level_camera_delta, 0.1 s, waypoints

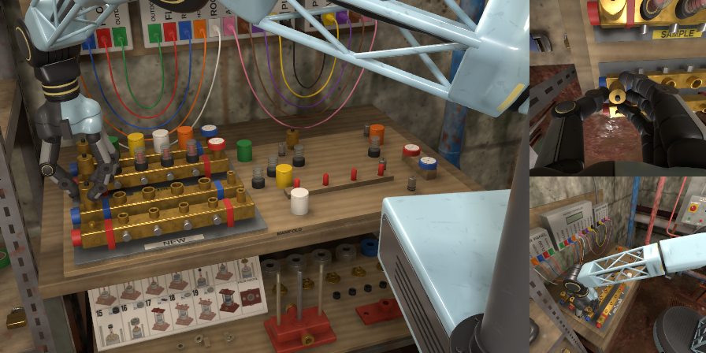R -347 517 934, 5 100 2, 98 -6 21, 25, tips 0 -26 177, 30 10 178, 0 23 176, -30 10 178. Camera 630, -1 48 88, 100 2 0

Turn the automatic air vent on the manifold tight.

R501500499500564501485t500511496i500500500m500488496r500501500
